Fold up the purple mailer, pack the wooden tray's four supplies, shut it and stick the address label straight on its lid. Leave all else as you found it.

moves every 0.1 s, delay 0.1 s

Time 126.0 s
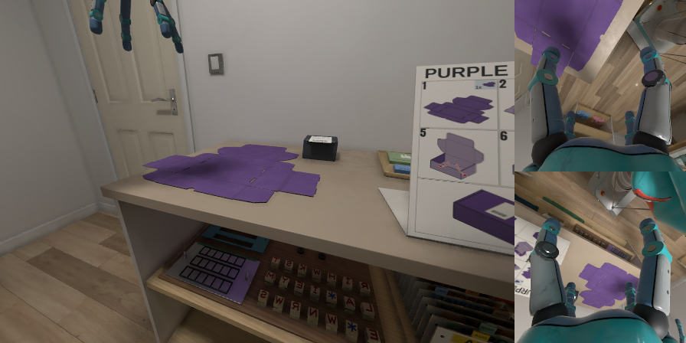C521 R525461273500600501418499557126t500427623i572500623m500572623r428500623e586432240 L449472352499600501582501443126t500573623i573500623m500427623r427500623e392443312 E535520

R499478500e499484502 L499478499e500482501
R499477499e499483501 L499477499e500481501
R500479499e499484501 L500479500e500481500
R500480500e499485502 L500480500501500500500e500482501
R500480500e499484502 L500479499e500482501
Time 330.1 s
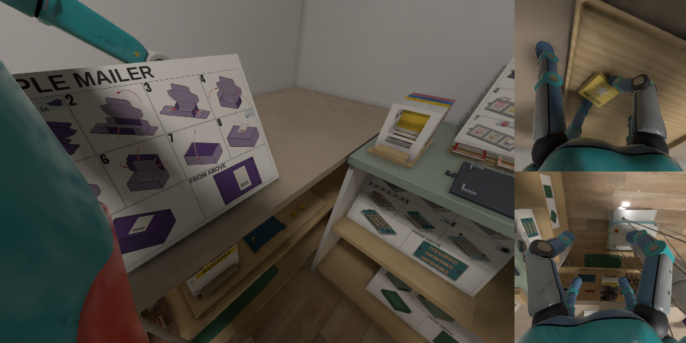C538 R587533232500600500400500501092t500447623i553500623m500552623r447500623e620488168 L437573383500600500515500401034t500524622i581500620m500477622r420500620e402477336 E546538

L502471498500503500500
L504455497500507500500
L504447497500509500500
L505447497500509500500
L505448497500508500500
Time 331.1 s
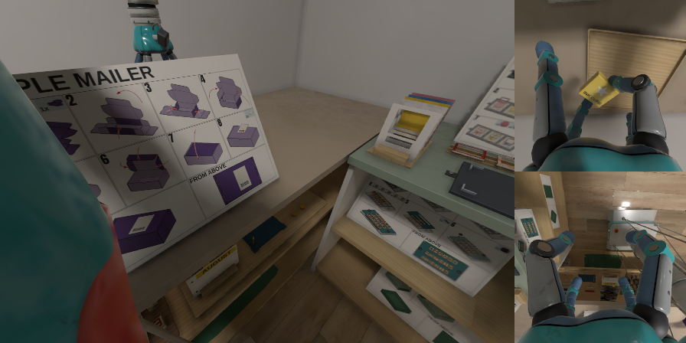C538 R587533232500600500400500501092t500447623i553500623m500552623r447500623e620488169 L441528381500600501490501401034t500524622i581500620m500477622r424500621e397450328 E546538

L511450493499509500500
L516453490500508500500
L524461485500508500500
L532469480499509500500
L539479476499509500500
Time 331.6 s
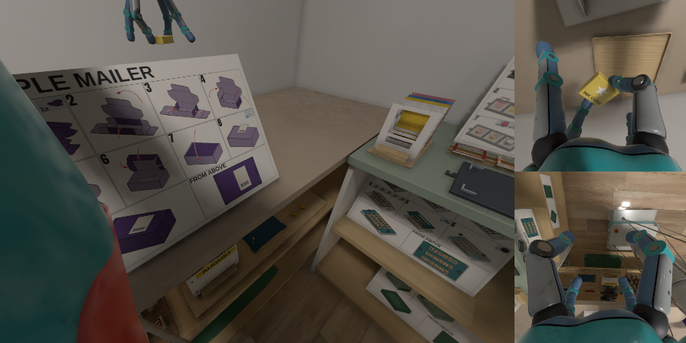C538 R587533232500600500400500501092t500447623i553500623m500552623r447500623e620488169 L449503376500600501474501404034t500524622i581500620m500477622r424500621e396444325 E546538

L543486474499509500500
L544491473500509500500e518519521
L544492473500508500500
L544492473499508499500
L544493473499509499500
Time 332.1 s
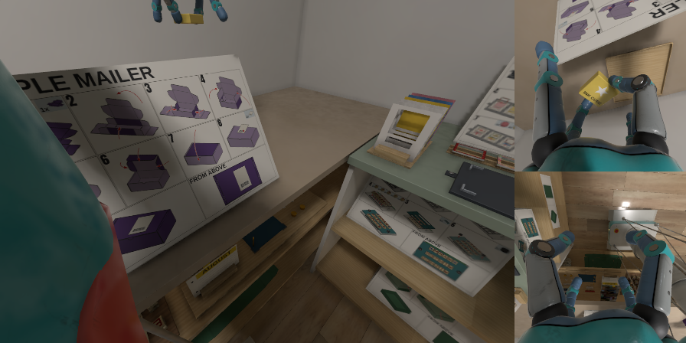C538 R587533232500600500400500501092t500447623i553500623m500552623r447500623e620488169 L473495361500600500457500410034t500524622i581500620m500477622r424500621e408456338 E546538

L543493473500509500500
L541493474500509500500e537506517
L525494484e521497508
hold
L499499498
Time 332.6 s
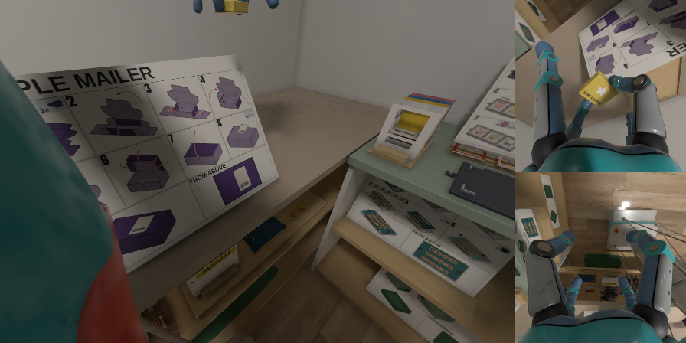C538 R587534232500600500400500501092t500447623i553500623m500552623r447500623e620488169 L491492350500600500446500416034t500524622i581500620m500477622r424500621e421459345 E546538

hold
hold
B497500502
B490500506
B483500510
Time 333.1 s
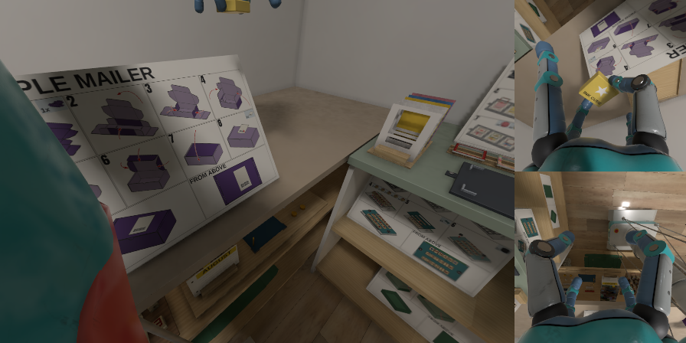C538 R587534232500600500400500501092t500447623i553500623m500552623r447500623e620488168 L491493350500600500446500416034t500524622i581500620m500477622r424500621e421459344 E546538

B477500513
B471501518
B464501523
L498499500 B457501531
B452501535
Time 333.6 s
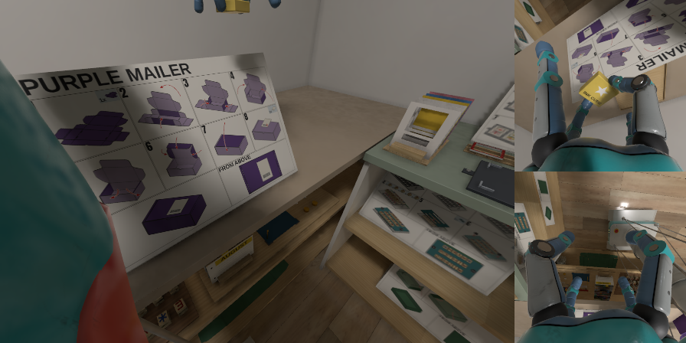C538 R587534232500600500400500501092t500447623i553500623m500552623r447500623e619488168 L491493350500600500446500416034t500524622i581500620m500477622r424500621e421459344 E546538

R498498499 B447502540
B442501547
B438501553
L498498498 B434501558
L498498498 B431500563
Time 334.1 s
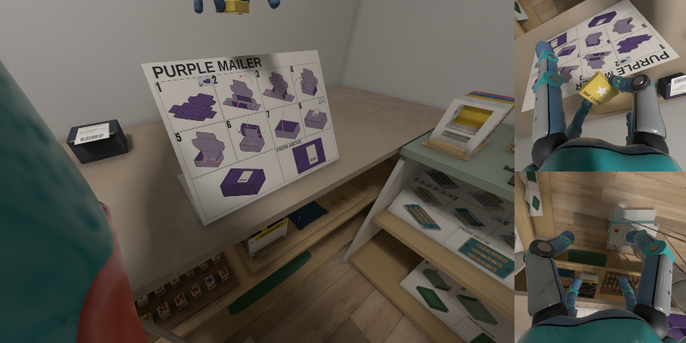C538 R587533233500600500400500501092t500447623i553500623m500552623r447500623e620488169 L491493350500600500446500416034t500524622i581500620m500477622r424500621e421459344 E546538

B429500567
R500499501 B427500569
B426499570
B426499571
B427499570
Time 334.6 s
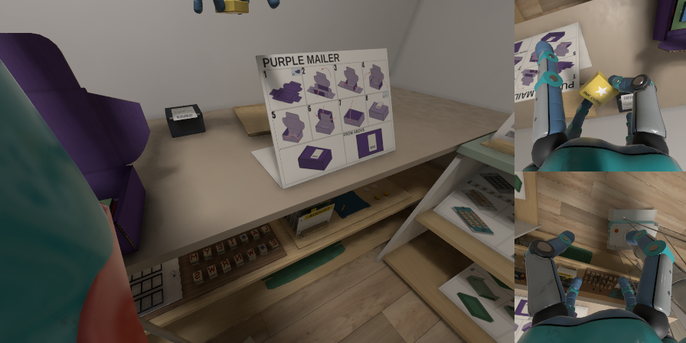C538 R587533233500600500400500501092t500447623i553500623m500552623r447500623e618489168 L491493350500600500446500416034t500524622i581500620m500477622r424500621e416459341 E546538

B429499569
B430499570
B434499567
B436499567
B440499563
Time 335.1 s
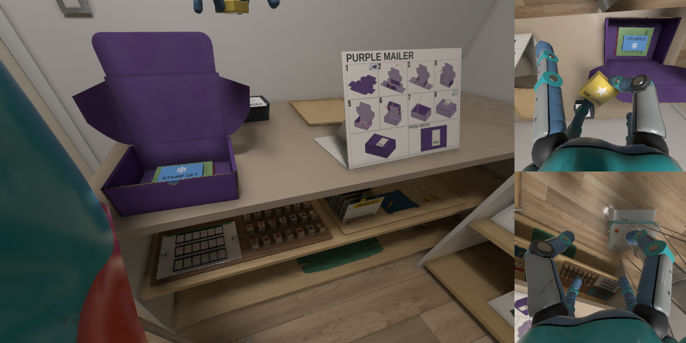C538 R587533233500600500400500501092t500447623i553500623m500552623r447500623e619489169 L491492350500600500446500416034t500524622i581500620m500477622r424500621e417459341 E546538

B444499560
B448500557
B453500554
B459500552
B466501548
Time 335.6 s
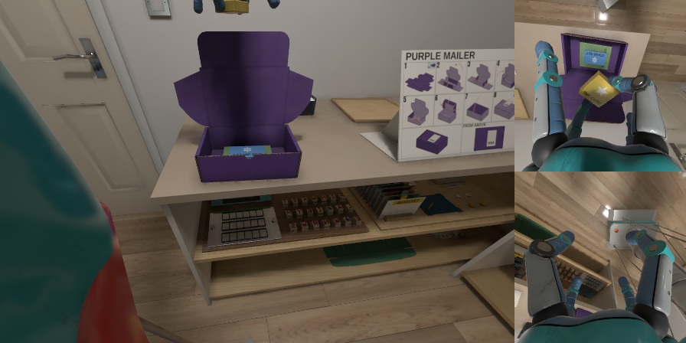C538 R587533233500600500400500501092t500447623i553500623m500552623r447500623e620489169 L491492350500600500446500416034t500524622i581500620m500477622r424500621e421459345 E546538

R501500500 B471501542
L502499500 B478501539
B485501534
B492502524
hold
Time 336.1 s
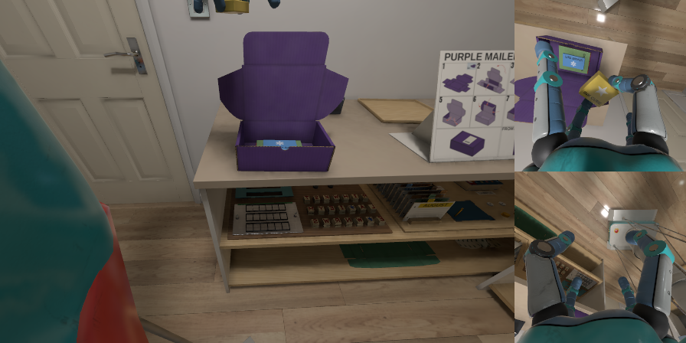C538 R587533233501600500400501501092t500447623i553500623m500552623r447500623e621489169 L491492350500600500446500416034t500524622i581500620m500477622r424500621e422459345 E546538

R501499499 L502499500
hold
hold
hold
hold
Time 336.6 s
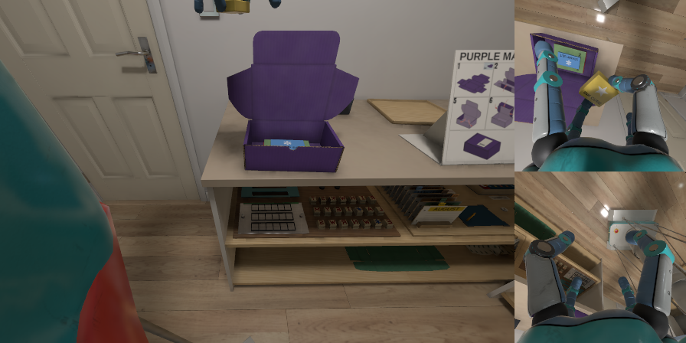C538 R587533232500600500400500501092t500447623i553500623m500552623r447500623e620488169 L491492350500600500446500416034t500524622i581500620m500477622r424500621e421459345 E546538

B500500500
B502500503
B506500511
B512501521
B518501530
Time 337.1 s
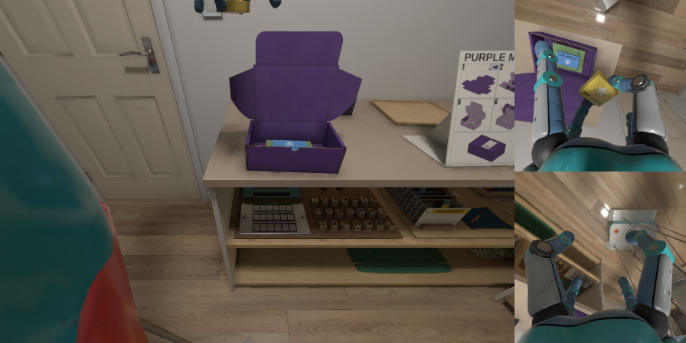C538 R587533232500600500400500501092t500447623i553500623m500552623r447500623e622488171 L491492350500600500446500416034t500524622i581500620m500477622r424500621e420459345 E546538

L500500501 B523502537
B528503543
R500499500 L499498500 B533504549
L499499501 B536506551
R500499502 B538507555
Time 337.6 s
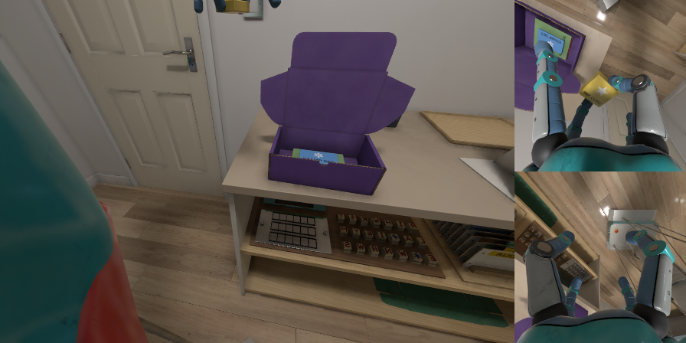C538 R587533232500600500400500501092t500447623i553500623m500552623r447500623e623489174 L491492350500600500446500416034t500524622i581500620m500477622r424500621e419459344 E546538

B540509557
B540511558
B540512557
B538514555
L499499500 B536516550
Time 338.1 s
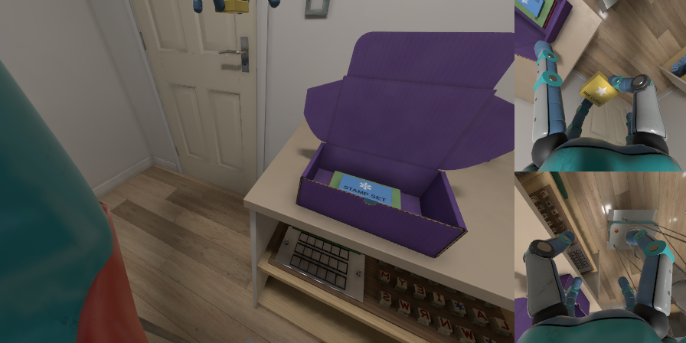C538 R587533233500600500400500501092t500447623i553500623m500552623r447500623e620489169 L491492350500600500446500416034t500524622i582500620m500477622r424500621e421459344 E546538

B532518544
B529520536
B524522527
L500498499 B518523517
L500498499 B511524506
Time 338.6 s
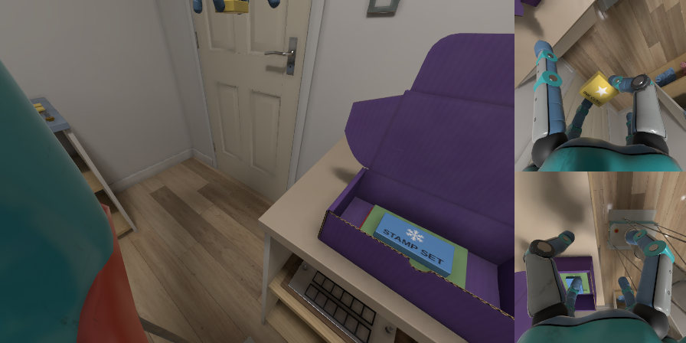C538 R587533233500600500400500501092t500447623i553500623m500552623r447500623e620488169 L491493350500600500446500416034t500524622i582500620m500477622r424500621e421459344 E546538

R498498498 B505526495
R498498497
hold
L500498498
hold
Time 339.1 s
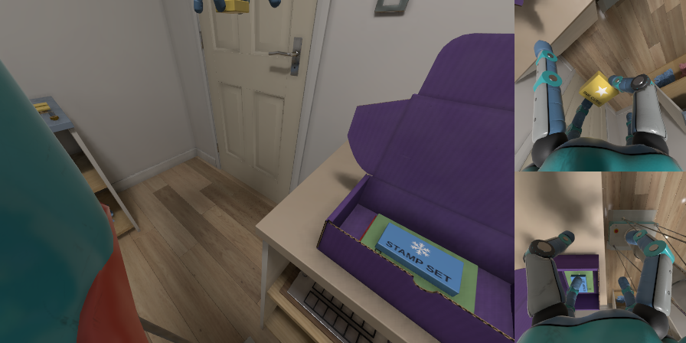C538 R587533232500600500400500501092t500447623i553500623m500552623r447500623e620488169 L491492350500600500446500416034t500524622i582500620m500477622r424500621e421459345 E546538

L499499500
hold
hold
hold
hold
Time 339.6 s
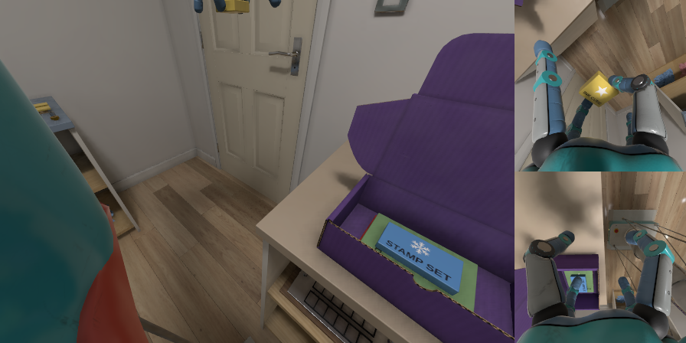C538 R587533232500600500400500501092t500447623i553500623m500552623r447500623e620488168 L491492350500600500446500416034t500524622i582500619m500477622r424500621e421459345 E546538

hold
B500500500 E494501
E474502
E442505
E409507
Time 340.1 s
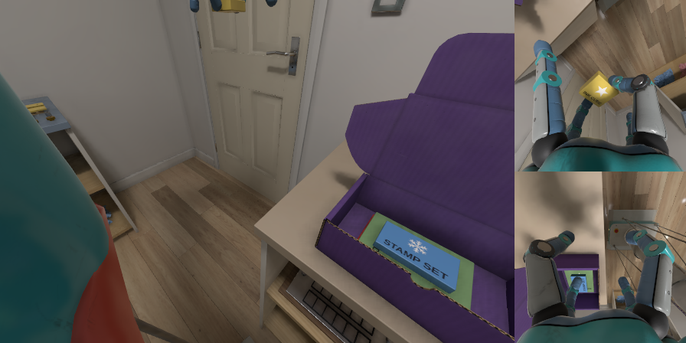C538 R586533235500600500400500498092t500447623i553500623m500552623r447500623e622488172 L487492350500600500448500414034t500524622i582500619m500477622r424500621e418459342 E544538

E384509
E374509
E381509
E406507
E442505
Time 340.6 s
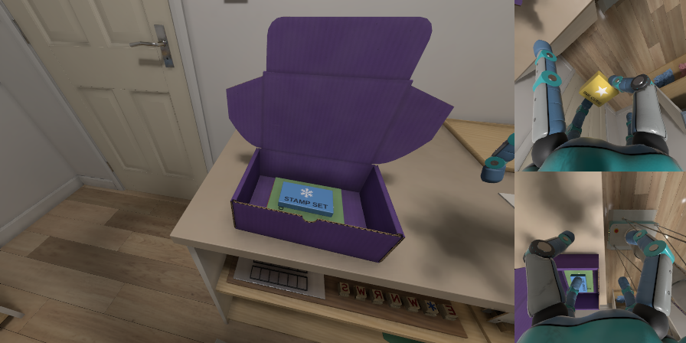C541 R569532280500600500417500445092t500447623i553500623m500552623r447500623e633487246 L424491323500600500502500400034t500524622i582500619m500477622r424500621e369458279 E512540

hold
hold
hold
hold
hold
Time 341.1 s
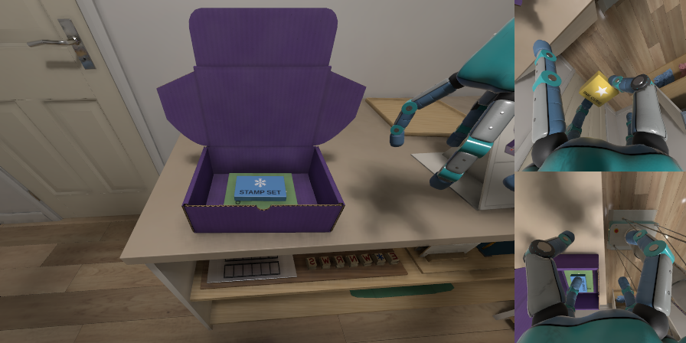C542 R558532292500600500430500429092t500447623i553500623m500552623r447500623e627487272 L407491306500600500522500402034t500524622i582500619m500477622r424500621e362458252 E500541

hold
L522503498500501500500
L544508496500502500500e512502524
L554509496500503500500e517500530
L553509496500503500500
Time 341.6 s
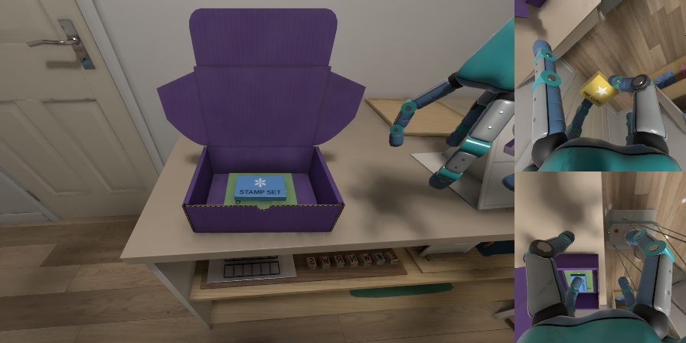C542 R557532293500600500430500429092t500447623i553500623m500552623r447500623e627487272 L416493305500600500521500402034t500524622i583500619m500477622r424500621e364459257 E500541

L552510496500503500500e525504535
L552510496500503500500e527499533
L551511496500503500500
L551513497500503500500
L549518499500503500500
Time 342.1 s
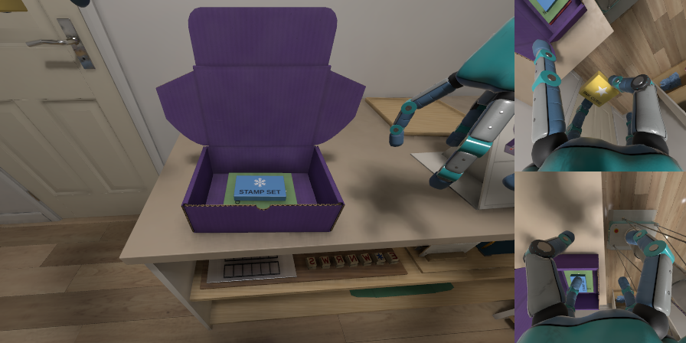C542 R557532292500600500430500429092t500447623i553500623m500552623r447500623e626487272 L443499303500600500515500401034t500524622i583500619m500477622r424500621e378459275 E500541

L548522501500503500500
L545526503501503499500
L543528504501503499500
L541531504500503500500
L541533505500503500500
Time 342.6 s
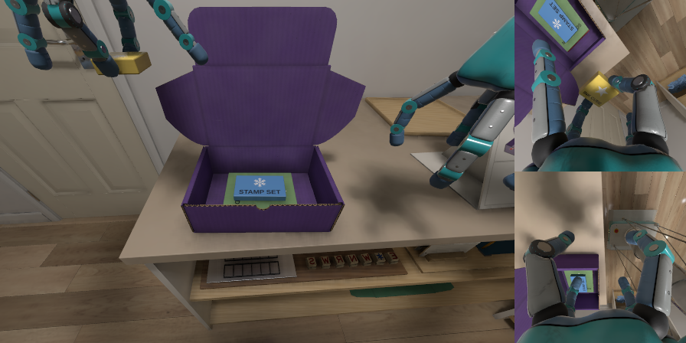C542 R557532293500600500430500429092t500447623i553500623m500552623r447500623e627487272 L471513305500600500509500400034t500524622i583500619m500477622r424500621e402470292 E500541

L540533506501503500500
L539532506501503500500
L540532506501503500500
L540532506501503500500
L540532506501503499500
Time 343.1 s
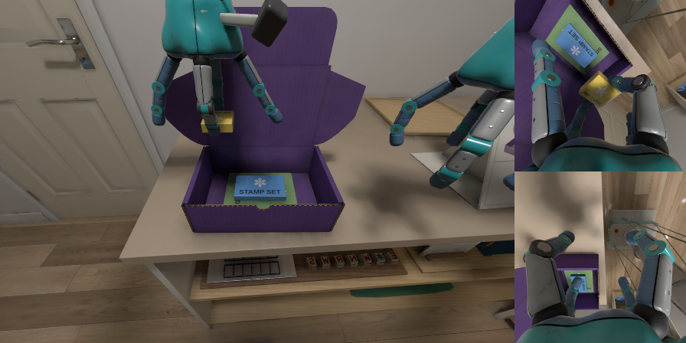C542 R557532292500600500430500429092t500447623i553500623m500552623r447500623e626487272 L493532308499600500504500400034t500524622i583500619m500477622r424500621e424480296 E500541

L536529505501503499500
L522517503
L508505500
hold
L499499499
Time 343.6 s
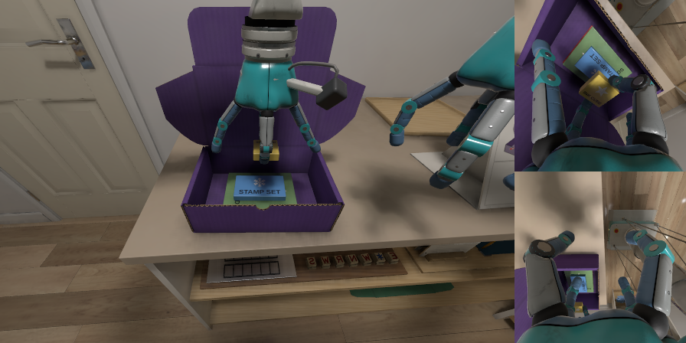C542 R557532292500600500430500429092t500447623i553500623m500552623r447500623e626487272 L505542310500600500501500400034t500524622i583500619m500477622r424500621e434484296 E500541

L499501500
L497512505
L494524509
L495531506
L498531502
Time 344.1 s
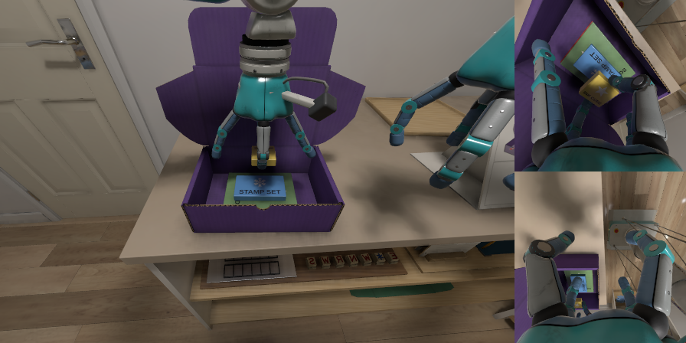C542 R557532293500600500430500429092t500447623i553500623m500552623r447500623e627487272 L504548312500600500501500400034t500524622i583500619m500477622r424500621e434486295 E500541

L500528499t500479489m500528485
L500523499
L500517499
L499511500t500484493i501500499m500522490
L500505499t500494498i501500500m500508497
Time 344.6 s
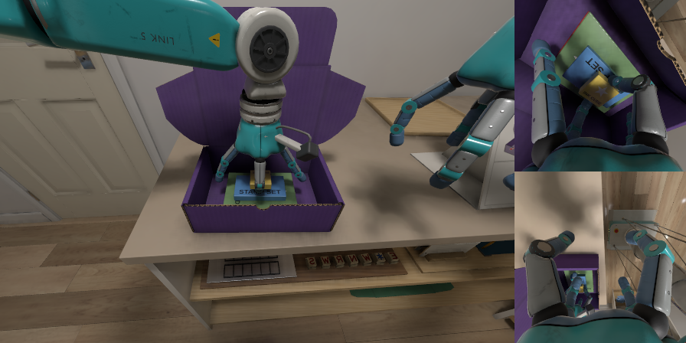C542 R557532292500600500430500429092t500447623i553500623m500552623r447500623e627487272 L504562313500600500501500400034t500524622i583500619m500477622r424500621e435494293 E500541

Lt500501500m500499500
L500499499t500502500i501500499m500498500
Lt500503500m500498500
Li499500501
Lm500498500r499500499
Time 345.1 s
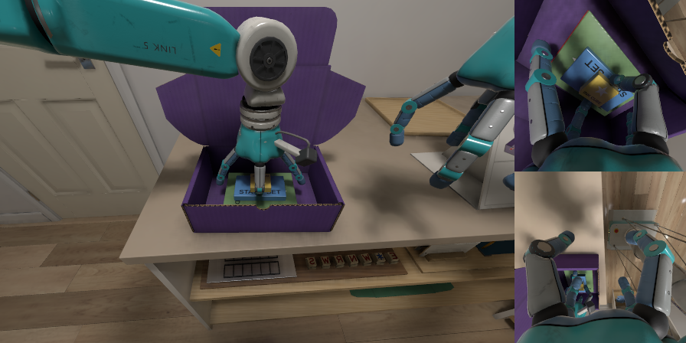C542 R557532293500600500430500429092t500447623i553500623m500552623r447500623e626487272 L504563313500600500501500400039t500527622i583500619m500475622r424500621e435494293 E500541

Li499500501m500498500
Li501500499m500498500
Lm500498500r499500500
hold
L500496499t500499501i514500490m500501501r480500488
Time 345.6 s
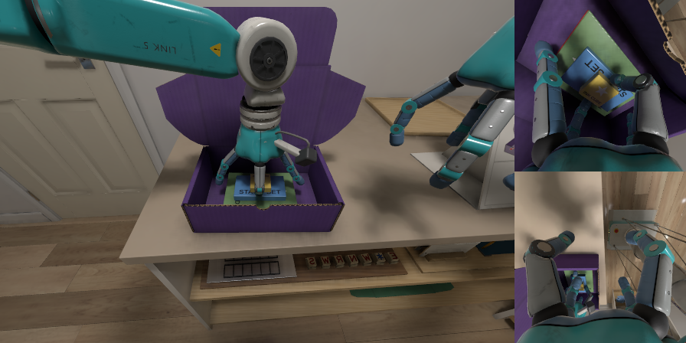C542 R557532293500600500430500429092t500447623i553500623m500552623r447500623e626487272 L504563313500600500501500400041t500527622i581500620m500473622r423500621e435494293 E500541

L500483499t500498501i516500488m500502501
L500468499500499500500t500506501i512500491m500495501r488500492
L499462496500494500500r494500495
L496464492500489500500i503500497m500494500
L491470485500487500500i503500497
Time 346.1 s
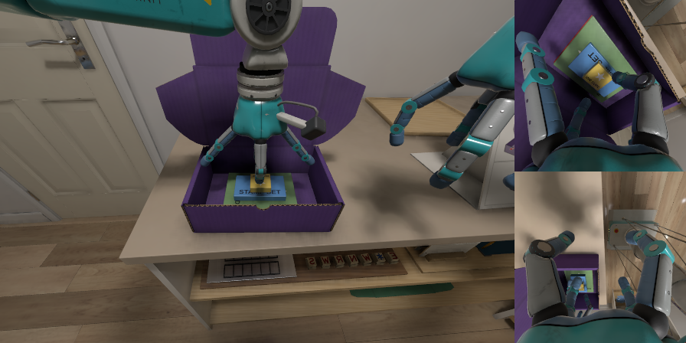C542 R557532293500600500430500429092t500447623i553500623m500552623r447500623e626487272 L503551312500600500507500400050t500532623i592500612m500469623r405500610e433489295 E500541

L488476480500487500500
L491486486500492500500
hold
L500498499
hold
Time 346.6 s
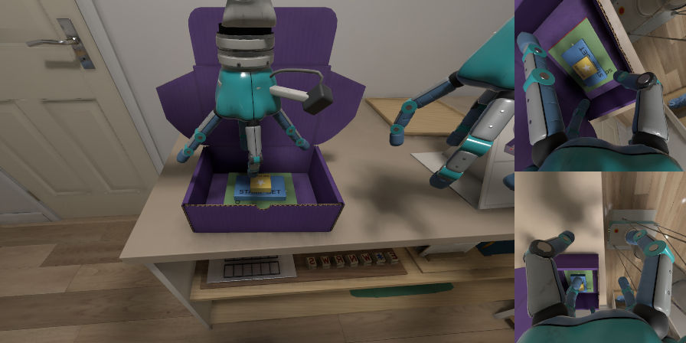C542 R557532293500600500430500429092t500447623i553500623m500552623r447500623e626487272 L499543306500600500521500402053t500533623i592500612m500467623r404500609e427485296 E500541

Li504500496
Lt500506502i501500499m500494502r503500503
Lt500518504i494500504m500482504r511500508
Lt500530502i486500508m500469502r518500512
L500499499t500532498i484500509m500467498r520500512
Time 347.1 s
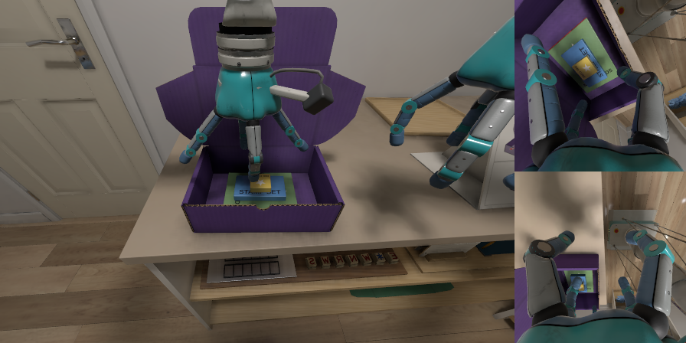C542 R557532292500600500430500429092t500447623i553500623m500552623r447500623e626487272 L499543306500600500521500402086t500550627i584500618m500451627r413500616e427485296 E500541

L500499499500499500500i489500505
Lt500512497i495500501r508500504
Li500500499
Li502500498
R500497502500500502500t500506500i495500500m500495500r505500500 L497499499500499499500t500495500i499500497m500503500r505500500
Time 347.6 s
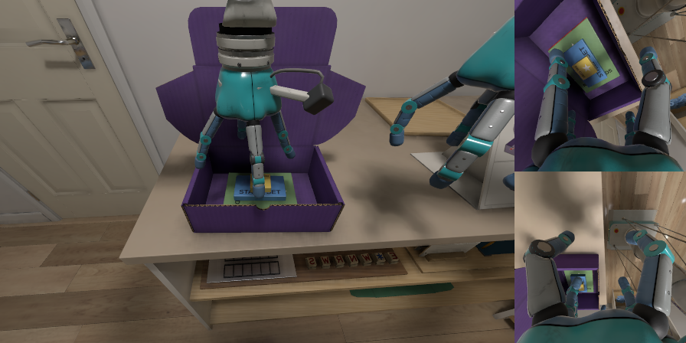C542 R557532293500600500430500429092t500447623i553500623m500552623r447500623e626487272 L499543306500600500522500402126t500573623i569500626m500428623r426500623e427485296 E500541

R502489515501501511500t500514500i488500500m500487500r512500500 L484502499498493494500t500487500i492500497m500511500r513500500
R505481530501501521500i488500500r512500500 L469504499496485489500m500511500
R506476537502501525500t500508500i488500500m500488500r512500500 L461505500496481486500t500490499i495500497m500510499r511500499e441518482
R505474539503502527500t500507500i488500500m500488500r512500500 L460506500496481485500t500493500i492500499m500510500r511500500
R501474537503502527500t500511500i488500500m500488500r512500500 L461506499496482485500t500495500i489500500m500510500r510500500
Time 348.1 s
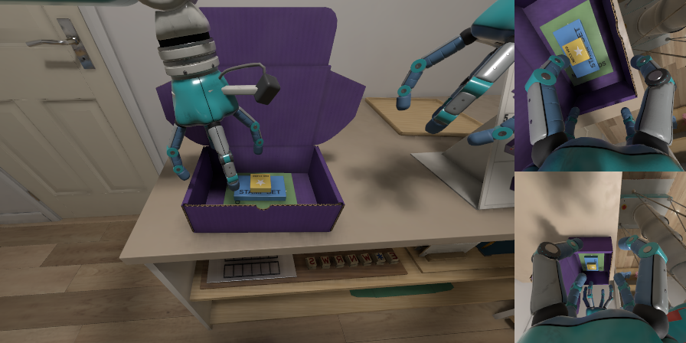C542 R558524305470595502432480430065t500460623i540500623m500539623r460500623e633485265 L487545307517598497542490410104t500559623i560500623m500441623r441500623e410489291 E500541

R497474536502502526500t500512500i488500500m500489500r512500500 L461506499496481485500t500495500i495500500m500504500r505500500
R490474533502502526500t500504499i493500499m500494499r506500499 L461506499496481485500t500494500i496500500m500504500r504500500
R484473530502502526500t500515495i478500492m500478492r522500492 L464505499496482486500t500502500i495500500m500505500r506500500
R478474525502502526500t500504499i495500499m500495499r505500499 L478503499498489492500t500494501i482500499m500518499r518500499
R473474522502502527500t500515495i481500492m500481492r519500492 L492500500t500498500i499500500m500501500r501500500
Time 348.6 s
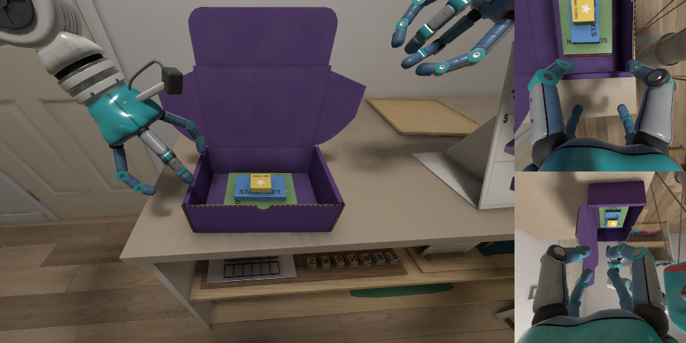C542 R551508325425566506449449431026t500478620i518500619m500518619r481500619e631493265 L467548307543590501564470430087t500553624i547500623m500453623r454500623e380496272 E500541

R471476520502502527500t500495503i508500504m500509504r492500504 L500499500t500492500i493500500m500507500r506500500
R471478518502502525500 Lt500500499i507500500m500493500r492500500
R481485510501501516500 Lr494500500
Rt500497501
R500498499
